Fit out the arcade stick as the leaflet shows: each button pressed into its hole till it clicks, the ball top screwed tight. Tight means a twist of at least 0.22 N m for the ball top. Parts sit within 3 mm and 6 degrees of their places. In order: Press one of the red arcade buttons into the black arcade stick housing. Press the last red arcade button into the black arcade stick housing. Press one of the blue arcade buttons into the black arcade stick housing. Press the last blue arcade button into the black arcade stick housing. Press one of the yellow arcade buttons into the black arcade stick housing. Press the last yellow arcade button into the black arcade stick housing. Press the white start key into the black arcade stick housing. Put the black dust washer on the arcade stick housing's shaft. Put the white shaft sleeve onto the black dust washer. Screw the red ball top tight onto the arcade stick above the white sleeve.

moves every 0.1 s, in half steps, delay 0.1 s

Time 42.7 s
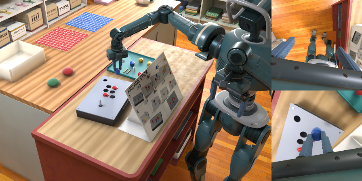C537 R475746616500600501594500535022e542673648 L583677458499600500435500576110e644654426

R482522394499514502500
R486528398500514500500
R490532406500514500500
R495534418499512502500
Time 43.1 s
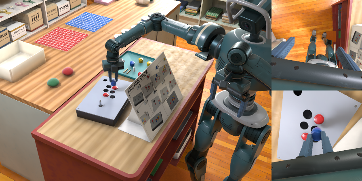C537 R472751594500600500597500525022e531681639 L583677458499600500435500576110e644654426

R499532442499508502500
R501528464500506500500
R498516483
hold
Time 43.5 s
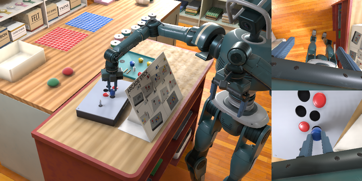C537 R471758583500600500598500519022e526686632 L583677458499600500435500576110e644654426

hold
hold
R502508501
R502516501
R502520501
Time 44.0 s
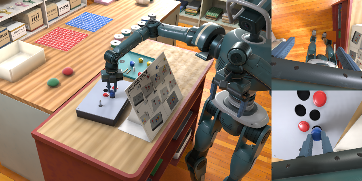C537 R471759582500600500598500519022e525687632 L583677458499600500435500576110e644654426

R500520500
R500522500
R500526500
R500528500
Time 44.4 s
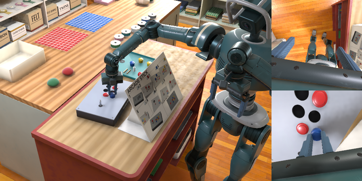C537 R471763582500600500598500519022e525688631 L583677458499600500435500576110e644654426

R500526500
R500514500
hold
hold
